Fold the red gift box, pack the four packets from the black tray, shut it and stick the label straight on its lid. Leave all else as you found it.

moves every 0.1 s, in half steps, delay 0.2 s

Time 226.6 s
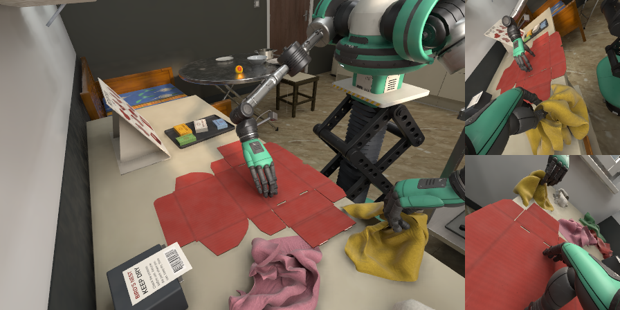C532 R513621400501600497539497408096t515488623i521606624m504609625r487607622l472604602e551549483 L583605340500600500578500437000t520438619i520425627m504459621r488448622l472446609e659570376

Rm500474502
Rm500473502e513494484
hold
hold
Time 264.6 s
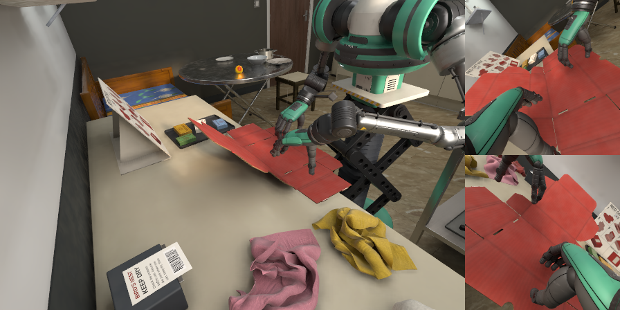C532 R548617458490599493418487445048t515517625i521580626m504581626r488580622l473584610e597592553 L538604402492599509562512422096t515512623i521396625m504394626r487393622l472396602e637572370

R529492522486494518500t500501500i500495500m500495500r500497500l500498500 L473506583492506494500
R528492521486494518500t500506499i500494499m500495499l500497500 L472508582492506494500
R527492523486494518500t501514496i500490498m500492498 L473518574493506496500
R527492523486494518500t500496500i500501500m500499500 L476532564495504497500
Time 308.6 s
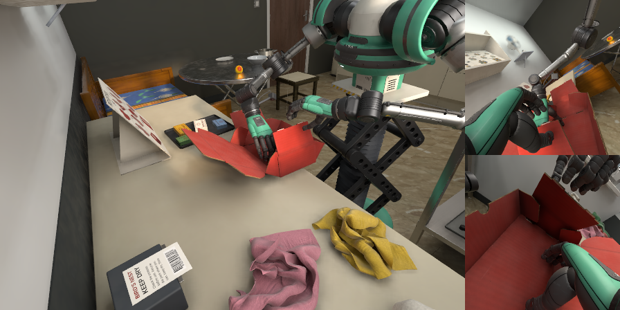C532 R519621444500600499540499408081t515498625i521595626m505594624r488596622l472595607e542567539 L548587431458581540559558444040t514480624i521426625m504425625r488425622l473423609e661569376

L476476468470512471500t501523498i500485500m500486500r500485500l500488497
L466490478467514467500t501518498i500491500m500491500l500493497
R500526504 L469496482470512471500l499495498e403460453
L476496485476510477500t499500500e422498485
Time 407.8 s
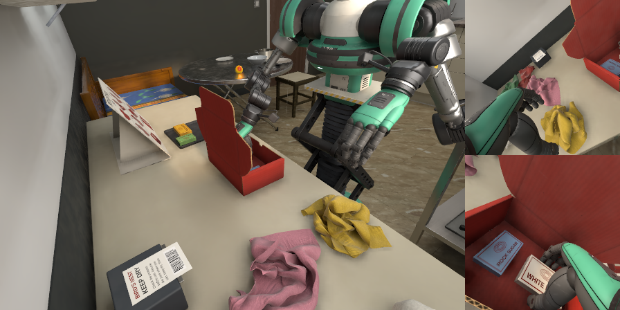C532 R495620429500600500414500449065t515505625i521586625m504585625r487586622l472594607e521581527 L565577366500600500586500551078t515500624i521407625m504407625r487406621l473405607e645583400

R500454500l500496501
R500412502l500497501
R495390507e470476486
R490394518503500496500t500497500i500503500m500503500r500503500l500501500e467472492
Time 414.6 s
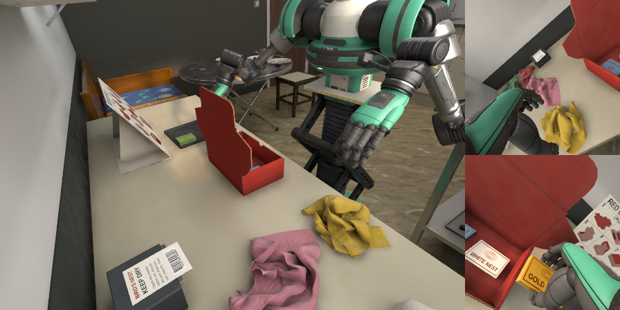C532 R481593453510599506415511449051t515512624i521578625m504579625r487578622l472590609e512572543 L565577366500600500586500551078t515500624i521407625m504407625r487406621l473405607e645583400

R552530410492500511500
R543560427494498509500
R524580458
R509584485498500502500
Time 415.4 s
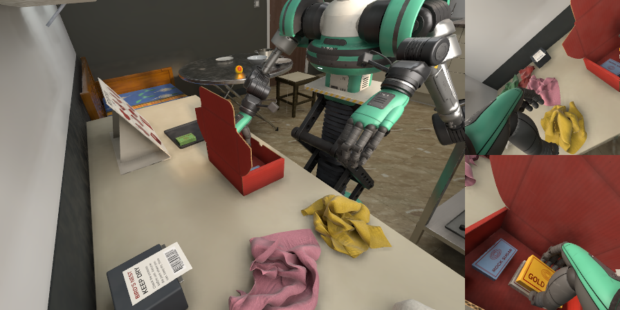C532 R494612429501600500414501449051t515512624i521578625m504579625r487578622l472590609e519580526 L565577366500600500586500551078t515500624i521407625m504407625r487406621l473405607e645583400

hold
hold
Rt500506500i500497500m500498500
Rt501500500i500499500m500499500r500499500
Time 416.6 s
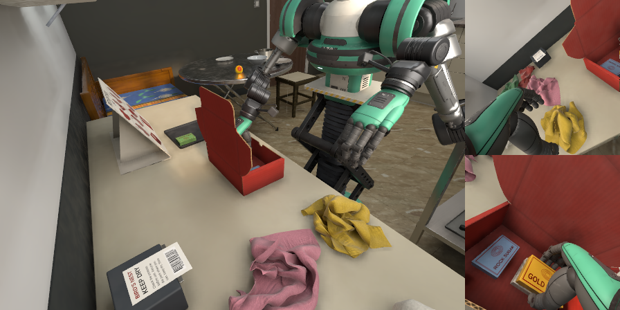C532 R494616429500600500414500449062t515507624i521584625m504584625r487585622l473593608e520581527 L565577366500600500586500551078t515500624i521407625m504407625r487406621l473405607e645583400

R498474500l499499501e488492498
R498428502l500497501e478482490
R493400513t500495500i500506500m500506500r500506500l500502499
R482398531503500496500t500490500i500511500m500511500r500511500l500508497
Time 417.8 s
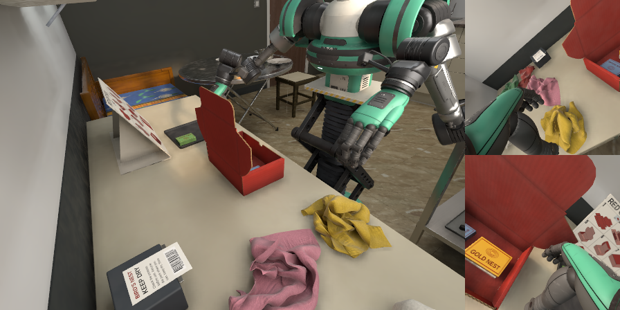C532 R479593456511599506415513449091t515494624i521600625m504599625r487600622l473599605e512571544 L565577366500600500586500551078t515500624i521407625m504407625r487406621l473405607e645583400

R395502549502488498500
R390502540500488502500
R397512537494496509500
R411528538486508520500
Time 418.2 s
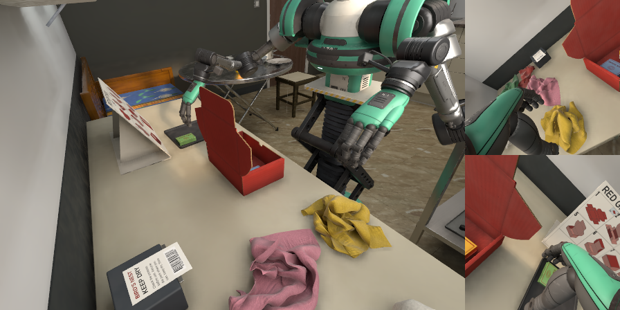C532 R456593471515598510420518443091t515494624i521600625m504599625r487600622l472599605e509565551 L565577366500600500586500551078t515500624i521407625m504407625r487406621l473405607e645583400

R437548531485514524500
R466562518488512518500
R489556506494506511500
R500532500
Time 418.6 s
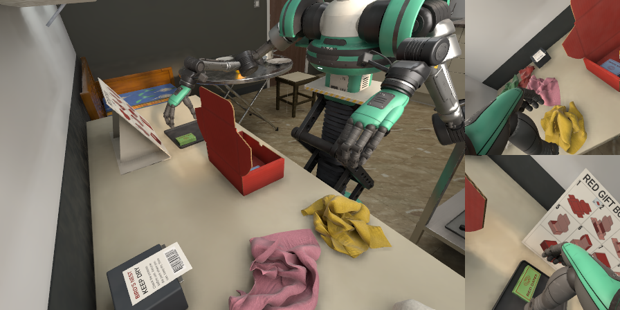C532 R439600477503600502416504445091t515494624i521600625m504599625r487600622l472599605e510565554 L565577366500600500586500551078t515500624i521407625m504407625r487406621l473405607e645583400

hold
hold
hold
R500500500
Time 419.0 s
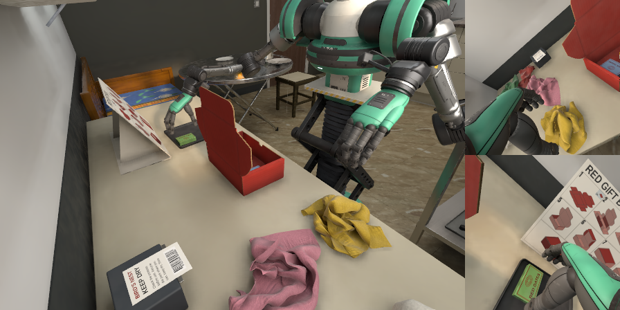C532 R438606478500600500415500447091t515494624i521600625m504599625r487600622l472599605e513567556 L565577366500600500586500551078t515500624i521407625m504407625r487406621l473405607e645583400

R500504500
R500530498
R501556496
R503560496
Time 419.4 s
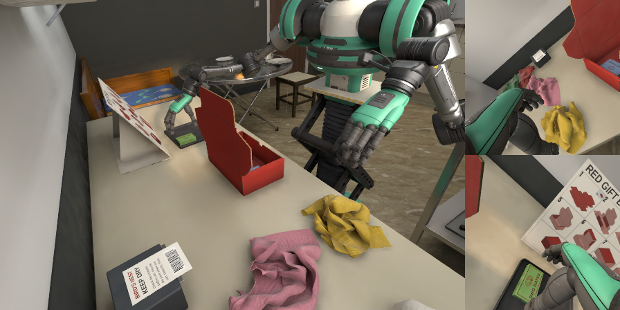C532 R438607478500600500415500447091t515494624i521600625m504599625r487600622l472599605e513567556 L565577366500600500586500551078t515500624i521407625m504407625r487406621l473405607e645583400

R502544500500502500500
R507522503
R513508509
R516500511
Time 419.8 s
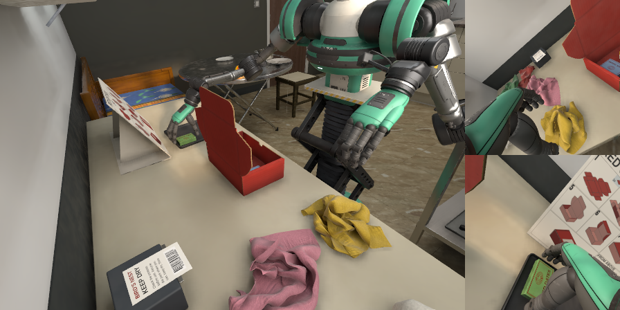C532 R439618477500600500415500448091t515494624i521600625m504599625r487600622l472599605e515570554 L565577366500600500586500551078t515500624i521407625m504407625r487406621l473405607e645583400

R518502512
R515508509
R509512506m501499500
R506512503
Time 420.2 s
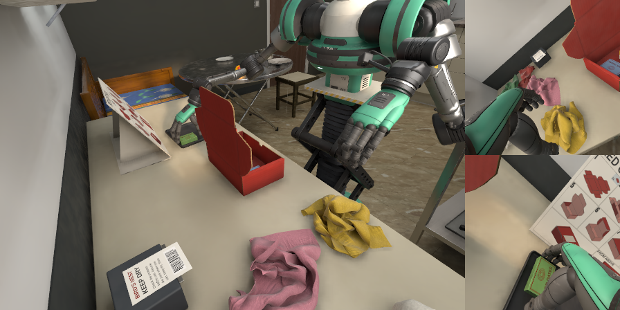C532 R442618479500600500415500448092t515494624i521600625m504601625r487600622l472599605e517570557 L565577366500600500586500551078t515500624i521407625m504407625r487406621l473405607e645583400

Rm501497501
Ri500498500m501496501
Rt500502500i500496500m500497501r500498500l500498501
Rt500505500i500494501m500498501r500496500l500496502
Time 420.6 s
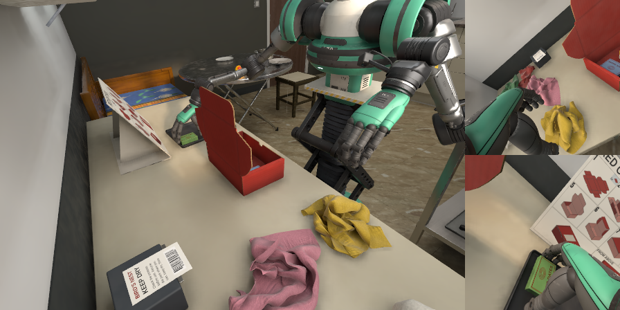C532 R442618480498600499415498448093t515494624i521601625m504603625r487600622l472599605e518571558 L565577366500600500586500551078t515500624i521407625m504407625r487406621l473405607e645583400

Ri500493501r500496500l500496502
Rt500504500i500494501r500496500l500496502
Rt500504500i500499500r500496500l500496502
Rt500504499r500495500l500496502
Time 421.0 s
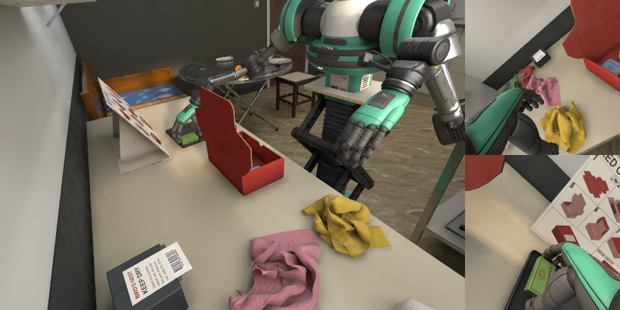C532 R442618480498600499415498448087t515498625i521598625m504603625r487597622l472596607e518571558 L565577366500600500586500551078t515500624i521407625m504407625r487406621l473405607e645583400

Rt500504499r500495500l500495501
Rt500505500r500495500l500495501
Rt499507500m500499500r500495500l500495500
Rt499505501i500497501m500498501r500504500l500507498
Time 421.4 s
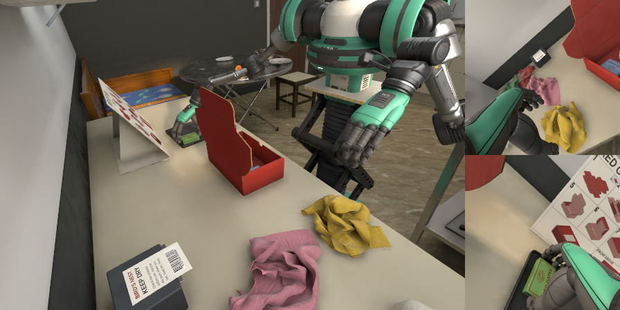C532 R443618480498600499415498448082t516503624i521598625m504603625r487591622l473588609e518571558 L565577366500600500586500551078t515500624i521407625m504407625r487406621l473405607e645583400

Rt500508501i500494501m500497501r501504500
Rt500512500i500492501m500495501
R502504502r501498500
R502476502i500492501m501495500
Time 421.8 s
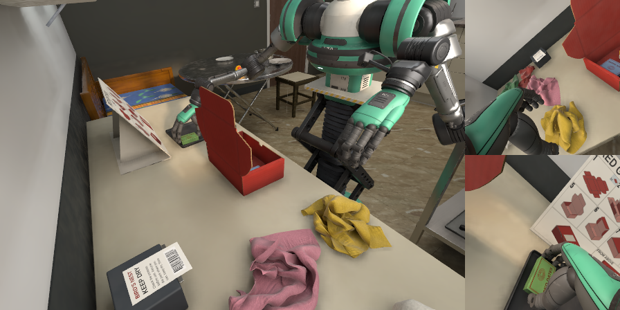C532 R443618479498600499415498448076t516509625i521597625m504602625r487595622l472594607e518571559 L565577366500600500586500551078t515500624i521407625m504407625r487406621l473405607e645583400

R502444502t499508499i500491501m501494500r500496500l500499501
R498418500t500509499m500496500l500498501
R500418500t500511499
R500448500m500498500r500496500
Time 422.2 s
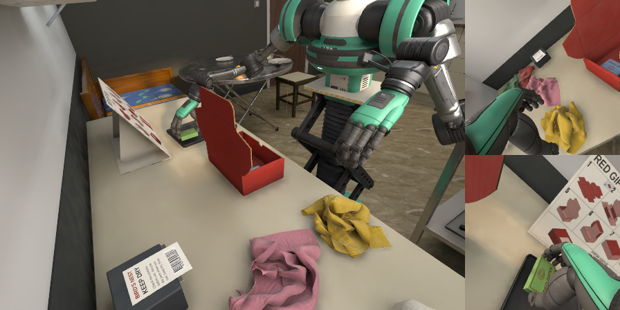C532 R443613480500600500415500448072t516510625i521595625m504597625r488594621l472595607e517569559 L564577366500600500586500551078t515500624i521407625m504407625r487406621l473405607e645583400

R500480500
hold
hold
R538488481503500494500
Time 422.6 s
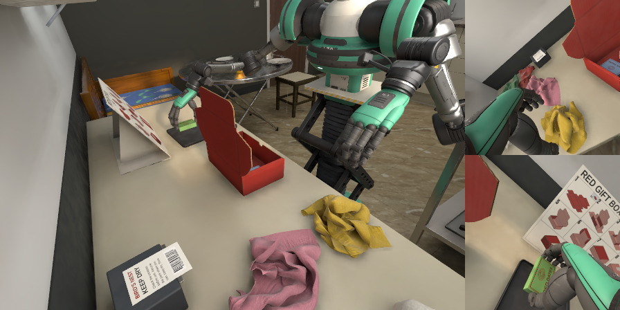C532 R443602480500600500415500448071t516510624i521595625m504596625r487594621l472592608e514566560 L565577366500600500586500551078t515500624i521407625m504407625r487406621l473405607e645583400

R579476460506500489500
R599470450509502487500
R600470448509502487500e491508472
R596472445506502489500
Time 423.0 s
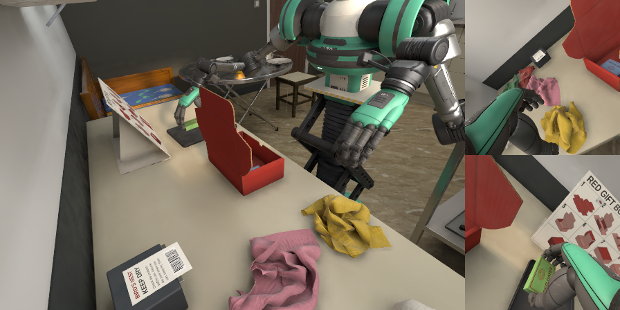C532 R450600476504600502415504448071t516510624i521595625m504596625r487594621l472592608e514567559 L564577366500600500586500551078t515500624i521407625m504407625r487406621l473405607e645583400

R591476438506500489500
R583482429503500493500
R577488417500500498500
R569492409497500504500
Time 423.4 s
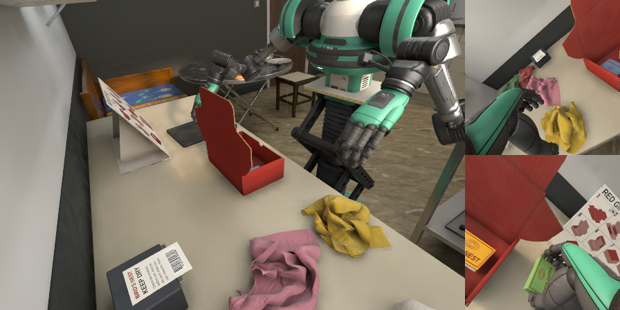C532 R473594463512599507415514449071t516510624i521595625m504596625r487594621l472592608e513569551 L565577366500600500586500551078t515500624i521407625m504407625r487406621l473405607e645583400

R561496404497500506500
R558498403495500507500
R560498402495500507500
R559498404495500507500
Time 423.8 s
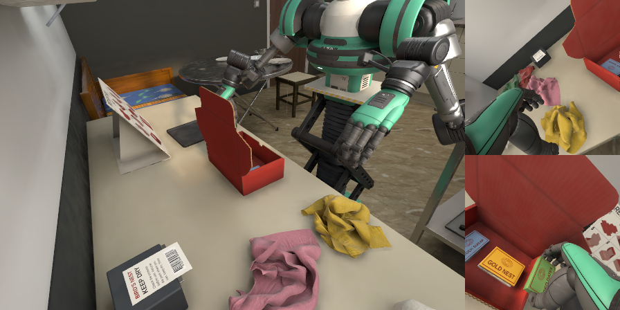C532 R485593446510599506415512449071t516510624i521595625m504596625r487594621l472592608e512574534 L565577366500600500586500551078t515500624i521407625m504407625r487406621l473405607e645583400

R558498403495500507500e512500417
R558502403494500509500e514492419
R557512407495500507500e506482428
R548538422495498505500e510490447
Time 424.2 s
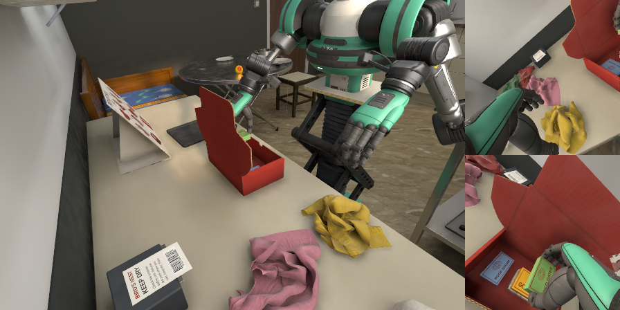C532 R498593423505600503414505449071t516510624i521595625m504596625r487594621l472592608e515575516 L565577366500600500586500551078t515500624i521407625m504407625r487406621l473405607e645583400

R533568443495500505500e520506469
R518582469
R506582491
R500568502
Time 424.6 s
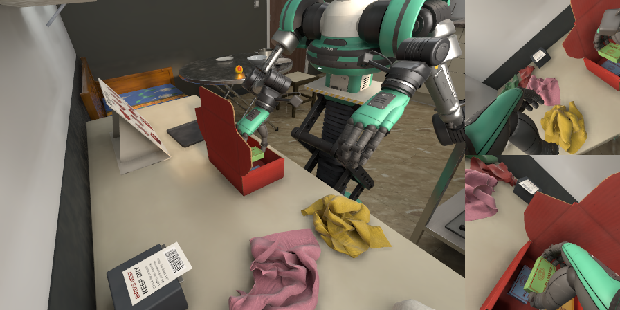C532 R507603408500600500414500449071t516510624i521595625m504596625r487594621l472592608e518574504 L565577366500600500586500551078t515500624i521407625m504407625r487406621l473405607e645583400

R500550502
R500526502
R500510500500498500500
hold
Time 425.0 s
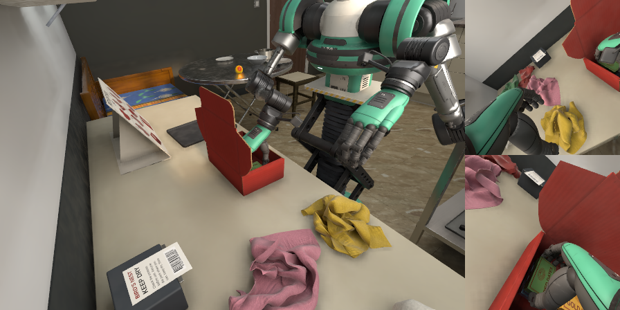C532 R507615408500600500414500449071t515510624i521595625m504596625r487594621l472592608e521577505 L565577366500600500586500551078t515500624i521407625m504407625r487406621l473405607e645583400

hold
R498500500
hold
R500502500500500500500
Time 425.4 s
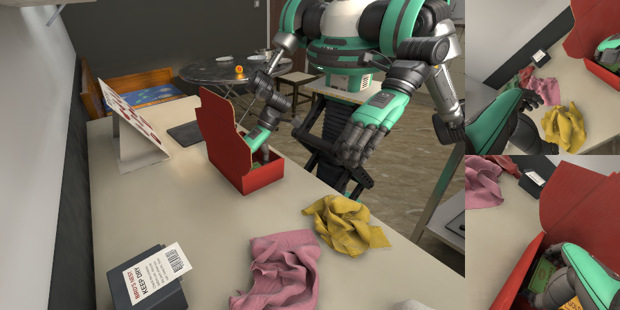C532 R507615408500600499414500448071t515509624i521595625m504595625r487593621l472592608e521577506 L565577366500600500586500551078t515500624i521407625m504407625r487406621l473405607e645583400

hold
hold
R500500500
hold
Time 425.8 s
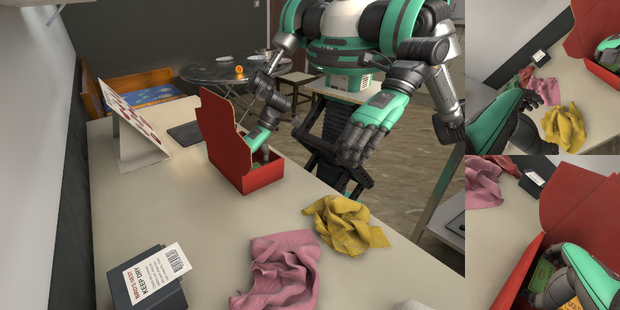C532 R507615407500600499414500448071t515509624i521595625m504595625r487594621l472592608e521577505 L565577366500600500586500551078t515500624i521407625m504407625r487406621l473405607e645583400

hold
hold
hold
R500500500
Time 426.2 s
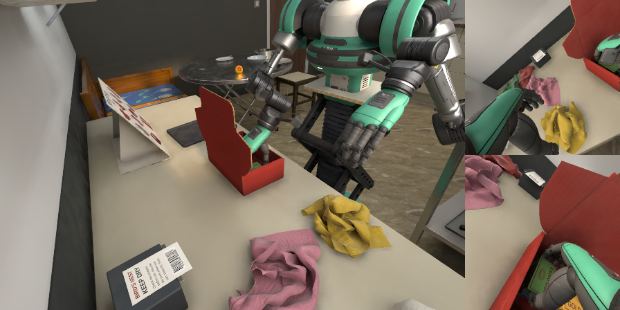C532 R507615407500600500414500448071t515509624i521595625m504595625r487593621l472592608e521577505 L565577366500600500586500551078t515500624i521407625m504407625r487406621l473405607e645583400

hold
hold
Rt501510500i500494501m500500501r500496501
Rt500504500i500497500m500500501r500499500
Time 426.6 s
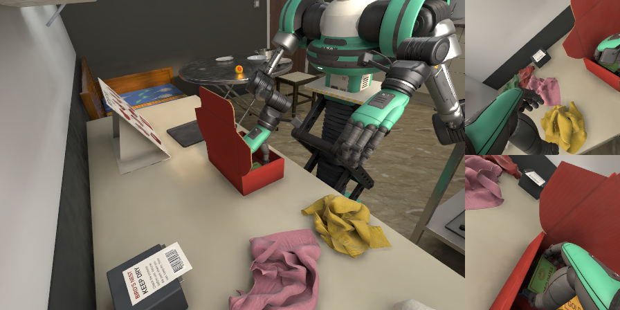C532 R507615407500600500414500448071t515509624i521595625m504595625r487593621l472592608e521577505 L565577366500600500586500551078t515500624i521407625m504407625r487406621l473405607e645583400

Rt500499500i500501500m500500499r500501500
Rt500499500m500501499l500501500
Rt500499500i500502500m500502499r500502500l500502499
Rt500498500i500502500m500503500r500503500l500503499
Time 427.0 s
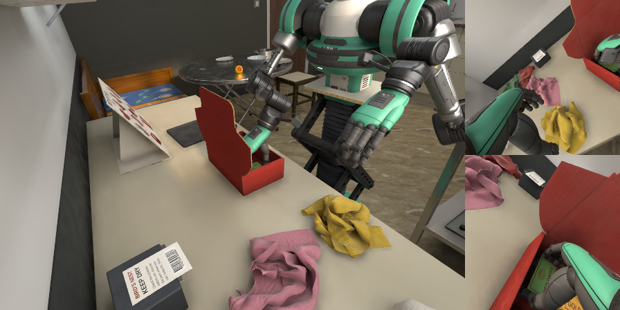C532 R507615407500600500414500448073t516508624i521596625m504596625r487595621l472593608e521577505 L565577366500600500586500551078t515500624i521407625m504407625r487406621l473405607e645583400

Rt500495500i500504500m500505500r500504500l500505498
Rt500491500i500502500m500502500r500502500
Ri500499500m500499500r500499500
Ri500497500m500497500
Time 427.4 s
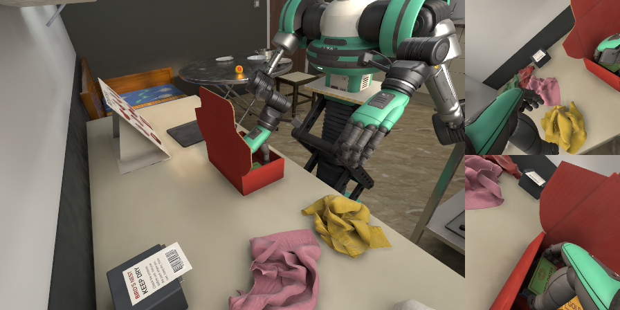C532 R507615407500600500414500448079t515506624i521599625m504599625r487598621l473595607e521577505 L565577366500600500586500551078t515500624i521407625m504407625r487406621l473405607e645583400

R500496500i500496500m500496500
R500464502
R499424504t500502500i500498500m500498500r500497500l500499501
R495400515502492498500t500505500i500494500m500494500r500494500l500496502
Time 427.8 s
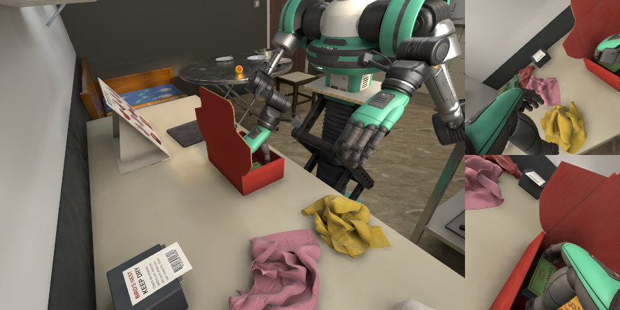C532 R507614407500600500414500448083t515498624i521596625m504597625r487597621l473597606e521577505 L565577366500600500586500551078t515500624i521407625m504407625r487406621l473405607e645583400

R490402531504482499500t499505500r500494500
R478430553504466499500t499505500i500494500m500494500r500494500e456480550
R468468571505450497500t500505500i500494500m500495500r500494500l500496501e455484587
R464492583507442495500t500505500i500494500m500495500r500494500l500496501
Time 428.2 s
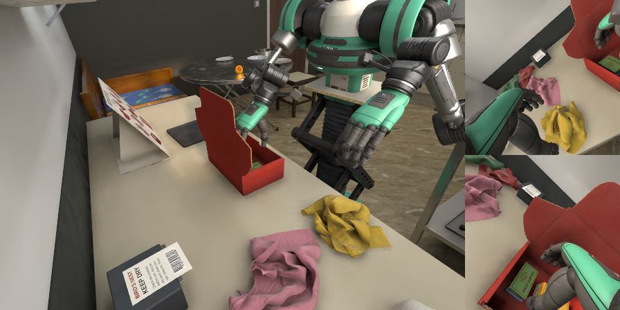C532 R506595411500600501419501441072t515503624i521590625m504591625r487591621l472594608e517574506 L565577366500600501586500551078t515500624i521407625m504407625r487406621l473405607e645583400

R463498585507442495500t500505500i500494500m500495500r500494500l500495501
R466502583505442495500t500504500i500495500m500495500r500495500l500493501
R466502579505440495500t500504500i500495500m500495500r500495500
R469504567503440496500t500504500i500495500m500496500r500495500l500495500
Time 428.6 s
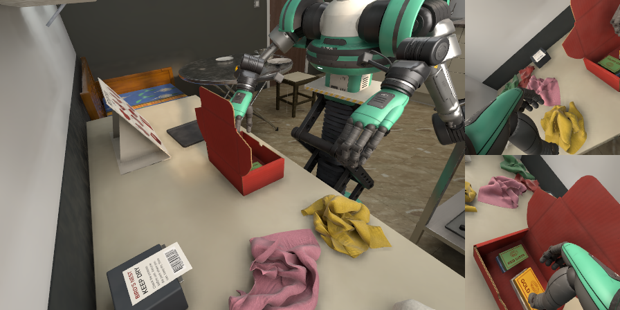C532 R499593428501600505449505414059t515509624i521583625m504584625r487583621l473588609e509570525 L564577366500600500586500551078t515500624i521407625m504407625r487406621l473405607e645583400

R471506555501440496500t500504500i500495500m500495500r500495500l500496500
R476508542498442498500t500504500i500495500m500496500r500495500l500496500
R479508533496442497500t500504500i500495500m500496500r500495500l500496500
R481506527494442497500t500504500i500495500m500496500r500495500l500496500
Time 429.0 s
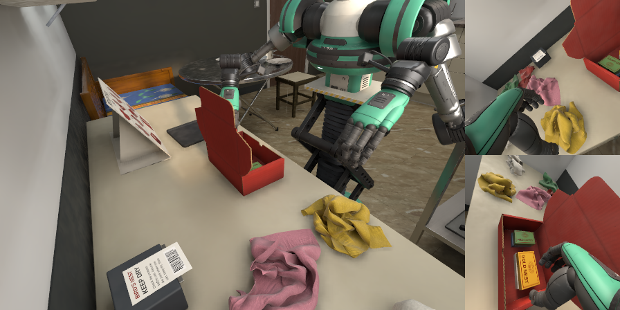C532 R493593442501600507489507401049t515514624i521576625m504578625r487577621l473580609e506565541 L565577366500600500586500551078t515500624i521407625m504407625r487406621l473405607e645583400

R481506527494442499500t500504500i500495500m500496500r500495500l500496500
R481506525494442499500t500504500i500495500m500496500r500495500l500496500
R481506525494444499500t500504500i500495500m500496500r500495500l500496500
R489504516496460499500t500505500i500495500m500496500r500495500l500496500
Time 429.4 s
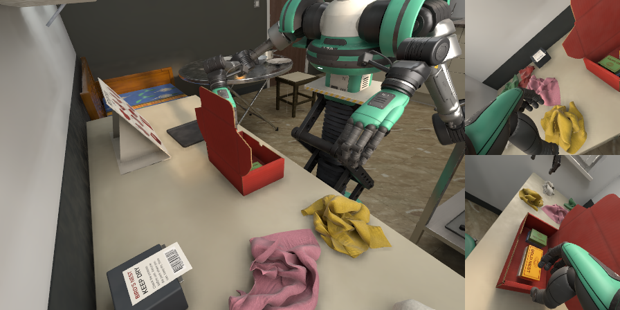C532 R489595446500600503525503403039t515518624i521571625m504574625r487571621l472576609e505562545 L565577366500600500586500551078t515500624i521407625m504407625r487406621l473405607e645583400

R495502507498482500500t500505500i500495500m500496500r500495500l500496500
Rt500505500i500495500m500496500r500495500l500495500
Rt500505500i500495500m500496500r500495500l500495500
Rt500505500i500495500m500496500r500495500l500494500
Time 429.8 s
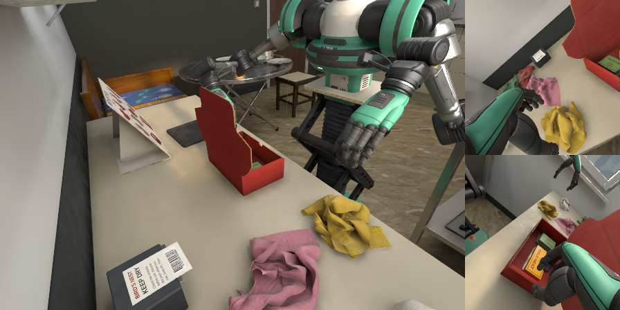C532 R486595450500600500552500414027t515524624i521563625m504568625r487564621l472570609e504562544 L565577366500600500586500551078t515500624i521407625m504407625r487406621l473405607e645583400

Rt500505500i500495500m500496501r500495500l500494500
Rt500505500i500495500m500496501r500495500l500494500 E507499
Rt500505500i500495500m500495500r500495500l500494500 E529497
Rt500505500i500494500m500494500r500495500l500494500 E557495
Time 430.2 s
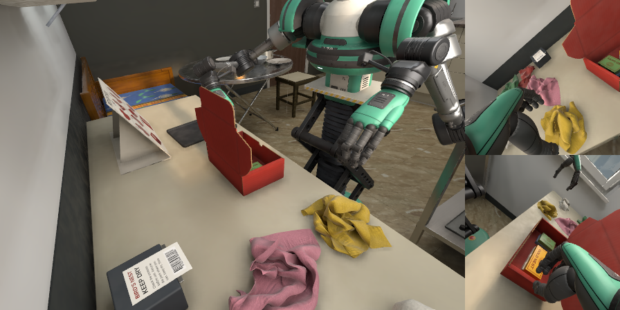C532 R486595450500600500551500414015t515530624i521557626m504563626r487557621l472562610e504562543 L565577366500600500586500551078t515500624i521407625m504407625r487406621l473405607e645583400

Rt500505500m500494500l500494500 E577493
Rt500505500m500495500 E576493
Rt500505500m500494500 E553495
Rt500505500r500499500l501499500
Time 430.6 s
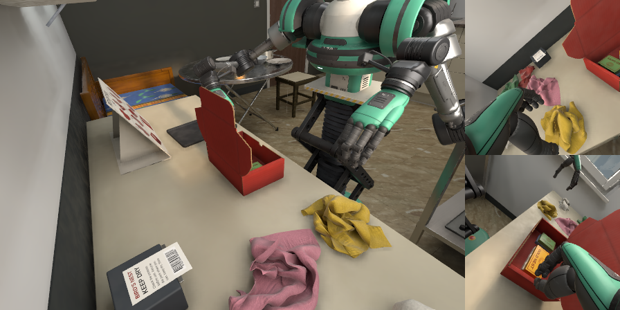C532 R486595450500600500551500414004t515536625i521552626m504557626r487552622l472556610e504562543 L565577366500600500586500551078t515500624i521407625m504407625r487406621l473405607e645583400

Rt500503499i500498499m500499499
Rt500506498i500497499m500499499
Rm500499499
hold
